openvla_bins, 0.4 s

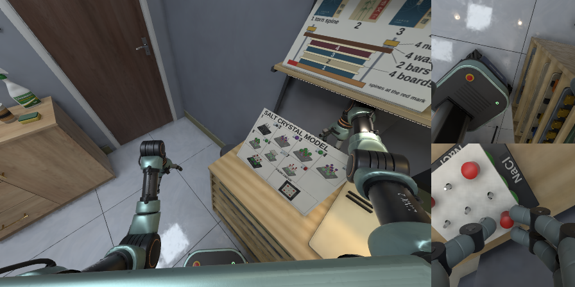R 563 14 739, 0 65 76, -19 -74 64, 12, tips 0 -15 145, 12 14 146, -12 14 147. L -232 176 712, 0 66 75, 65 -57 50, 126, tips 0 75 145, 12 -74 147, -12 -74 147. Base. Camera 1459, 0 -65 -76

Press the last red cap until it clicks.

129 132 132 128 128 128 26 128 128 128 128 128 128 128 128 128 128 128 128 128 128 128 255 128 128 128 128 128 128 128 128 128 128 128 128
